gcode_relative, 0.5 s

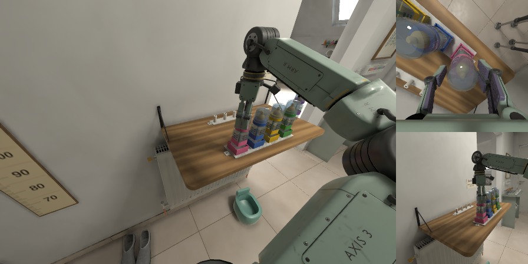R 714 -13 155, 0 0 -100, -99 17 0, 66. Base. Camera 241 26 405, 79 24 -57, 29 -96 0

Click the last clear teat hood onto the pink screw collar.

G91 G1 X0.0 Y-0.1 Z11.1 A0.0 B0.0 C0.0 S72.1
